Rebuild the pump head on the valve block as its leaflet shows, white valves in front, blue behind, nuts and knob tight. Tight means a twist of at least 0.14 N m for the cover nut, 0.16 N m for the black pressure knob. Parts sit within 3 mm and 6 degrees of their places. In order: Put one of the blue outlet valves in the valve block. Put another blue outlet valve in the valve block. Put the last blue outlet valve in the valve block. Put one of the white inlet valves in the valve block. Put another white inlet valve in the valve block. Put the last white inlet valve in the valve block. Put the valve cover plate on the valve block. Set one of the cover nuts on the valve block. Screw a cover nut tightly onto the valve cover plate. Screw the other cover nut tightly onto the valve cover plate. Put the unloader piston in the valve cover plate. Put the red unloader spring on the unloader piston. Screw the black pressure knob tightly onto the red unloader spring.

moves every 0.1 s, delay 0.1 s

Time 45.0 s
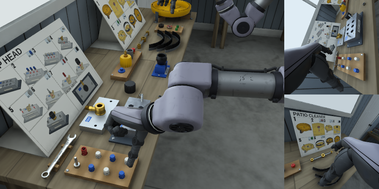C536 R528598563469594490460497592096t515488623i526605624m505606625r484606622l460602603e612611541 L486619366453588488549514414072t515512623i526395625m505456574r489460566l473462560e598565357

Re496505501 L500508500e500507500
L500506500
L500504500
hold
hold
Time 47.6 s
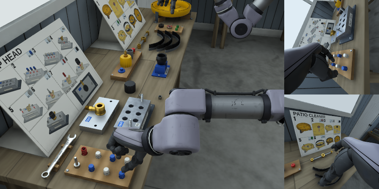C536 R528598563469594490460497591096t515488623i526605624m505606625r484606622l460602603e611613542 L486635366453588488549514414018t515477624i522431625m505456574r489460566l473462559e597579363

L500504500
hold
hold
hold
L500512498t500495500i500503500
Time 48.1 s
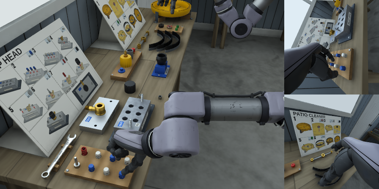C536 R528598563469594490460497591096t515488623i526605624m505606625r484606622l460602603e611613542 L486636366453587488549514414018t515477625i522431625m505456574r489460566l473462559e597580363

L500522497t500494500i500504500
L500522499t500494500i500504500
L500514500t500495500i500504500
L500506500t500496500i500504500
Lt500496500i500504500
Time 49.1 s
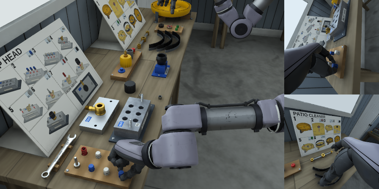C536 R528598563469594490460497591096t515488623i526605624m505606625r484606622l460602603e611613542 L486644366453587488549514414004t515467625i522440626m505456574r489460566l473462559e595585367

L500480500t502481494i499514494r500500497
L500466501i499515494m500500497r500500497l500500497
L501458506t504483494m500500497r500500497
L501461521500499500500m500500497r500500497l500500498
L502471537m500500497r500500497l500500498
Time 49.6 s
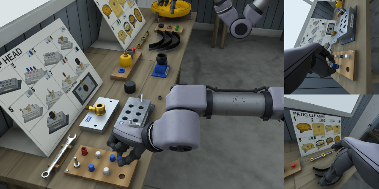C536 R528598563469594490460497591096t515488623i526605624m505606625r484606622l460602603e611613542 L486629367453587487549514414001t513464624i522441625m505456570r489460562l473462556e598577361

L503485549501499500500m500500497r500500497l500500498
L504496552
L504500554501499500500i499516494m500500497r500499498l500499498
L503500555
L503499555500498501500
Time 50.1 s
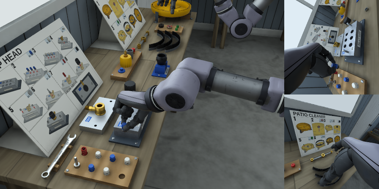C536 R528598563469594490460497592096t515488623i526605624m505606625r484606622l460602603e611613542 L488624396454588487551514415001t513464624i522441625m505456565r488459558l473461553e601586365

L503500554t505485495m500499498r500499498l500499498
L504500554
L503501554500499500500
L503506552
L503512548500499500500
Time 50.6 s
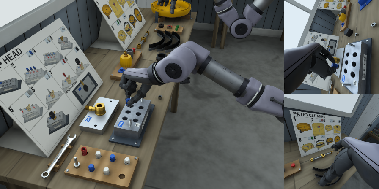C536 R528598563469594490460497592096t515488623i526605624m505606625r484606622l460602603e611613542 L490624421453587486553515417002t514465624i522441625m505455563r488458556l472461551e599605385

L502519531
L501523512
L500516501
L500506499
L500501500
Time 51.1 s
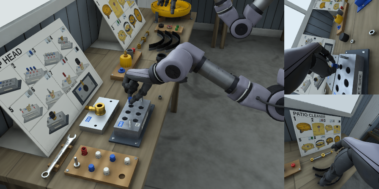C536 R528598563469594490460497591096t515488623i526605624m505606625r484606622l460602603e611613542 L491632432454587485554514417002t514465624i522441625m505455563r488458556l472461551e600616405

hold
L501501500501500500500
L501503498505500503500
L502506497509500505500
L503508497507500504500
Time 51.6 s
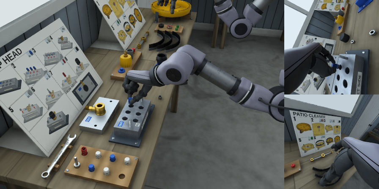C536 R528598563469594490460497591096t515488623i526605624m505606625r484606622l460602603e611613542 L491633432451587489553520418002t514465624i522441625m505455563r488458556l472461551e601616403

L501508499
L499506501
L500506500501500500500
hold
Lt506484495i499516493r500499500l500499500
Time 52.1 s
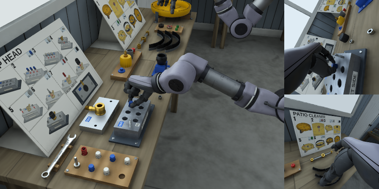C536 R528598563469594490460497591096t515488623i526605624m505606625r484606622l460602603e611613542 L491637432449586494553525419001t514464624i522441625m505455563r488458556l472461551e605616400

hold
hold
Lt503492498i499509497
L500500501t499500500i500500501r500501500l500501500
Lt500501500i500499500
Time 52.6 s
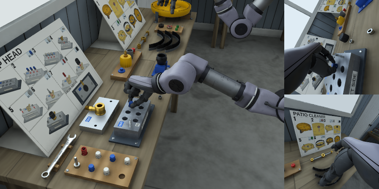C536 R528598563469594490460497591096t515488623i526605624m505606625r484606622l460602603e611613542 L491637432449586494553525419003t514465624i522439626m505455563r488458556l472460551e605616400

L500500500
Lt500501500i500500499
Lt500501500i500499500
Lt500506500i500496500m500500501
L500497500t501512500i501491500m500501505r500501505l500501504
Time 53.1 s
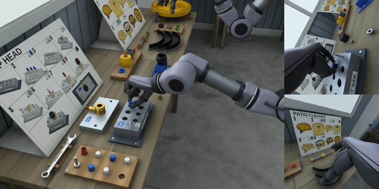C536 R528598563469594490460497591096t515488623i526605624m505606625r484606622l460602603e611613542 L491637432449586494553525419005t513466624i522438626m505455563r488458556l472461551e605616400

L500486499t502514500i501493500m500500506r500501506
L499475496t502509500m500500506r500500507l500501505
L495473481499501500500t501501500m500500506r500501505l500501505
L491479464498503499500t500498500m500501505r500501504
L488488450497504499500
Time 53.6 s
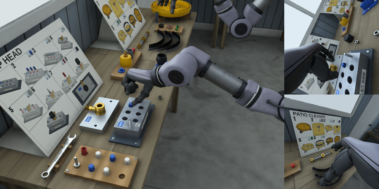C536 R528598563469594490460497591096t515488623i526605624m505606625r484606622l460602603e611613542 L490628427449586493552524418021t515479624i523430626m505456572r489460564l473462558e602612394

L487497445497504498500l500500501
L487503445497504498500
L487503447497504499500
L487503446497504499500
L487505445497504498500
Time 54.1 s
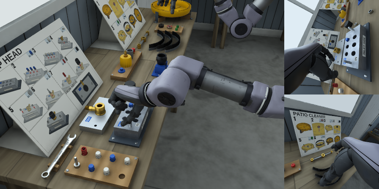C536 R528598563469594490460497591096t515488623i526605624m505606625r484606622l460602603e611613542 L483627399451587492546518413019t515477624i523430626m505457574r489460566l473462559e597593373

L489514453498504498500
L491524463498503499500
L496529480498502500500
L499526494
L500516500
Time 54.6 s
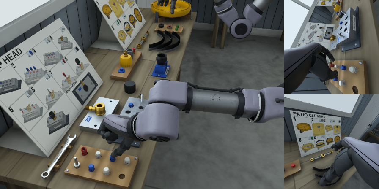C536 R528598563469594490460497591096t515488623i526605624m505606625r484606622l460602603e611613542 L479637380452587492541515410019t515477624i523430626m505457574r489460566l473462559e589588373

L500506500
hold
hold
L500507500t500499500i500501500
L500513500t500496500i500505500
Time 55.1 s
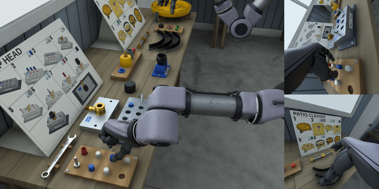C536 R528598563469594490460497591096t515488623i526605624m505606625r484606622l460602603e611613542 L479640380452587492541514410019t515477624i523430626m505457574r489460566l473462559e589590375

L500512501
L500507500t500496500i500505500
L500503500t500497500i500505500
L500501500t500497500i500505500
Lt500497500i500505500
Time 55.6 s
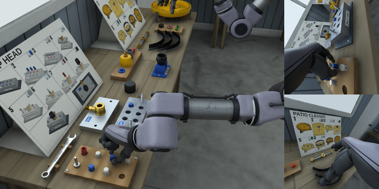C536 R528598563469594490460497591096t515488623i526605624m505606625r484606622l460602603e611613542 L479644380452587492541514410010t515472624i522437626m505457574r489460566l473462559e588592377

Lt500496500i500505500
L500500500t500496500i500505500
L500499500t500496500
L500491500t500497499i499505498
L500480500t501490497i499511495m500500498r500499498l500500498
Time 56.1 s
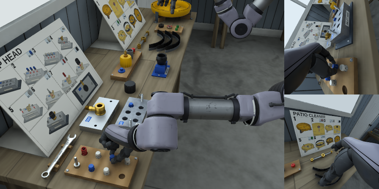C536 R528598563469594490460497591096t515488623i526605624m505606625r484606622l460602603e611613542 L479643380452587492541514410005t515469625i521442626m505457574r489460566l473462559e588591376

L500466502t502484495i499516493m500500497r500500497
L502458506500498499500t503483494m500500497r500500497l500500497
L505461521500497499500t503483495i499515494m500500497r500500497
L508471537500496500500i499516494m500500497r500500497l500500498
L510485549500496500500i499516493m500500497r500500497l500500498
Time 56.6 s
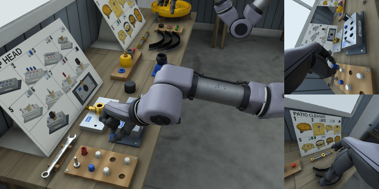C536 R528598563469594490460497591096t515488623i526605624m505606625r484606622l460602603e611613542 L480626386453588490544513411002t514467624i521443625m505457570r489460562l473462556e592586370

L511496553501496500500t504484495m500500497r500499497l500500498
L511500556501495500500
L511502554500495500500m500500497r500499498l500499498
L510505553500496500500
L509511547500497501500t505484494m500499497r500499498l500499498
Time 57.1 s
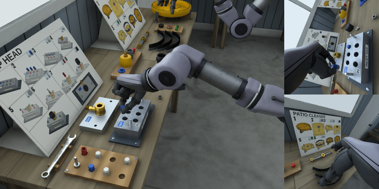C536 R528598563469594490460497592096t515488623i526605624m505606625r484606622l460602603e611613542 L486624414454588486552514416002t513468624i521444625m505457565r488459558l473462553e596600380

L506519530
L504524514
L501518502m500499499r500499499l500499499
hold
hold
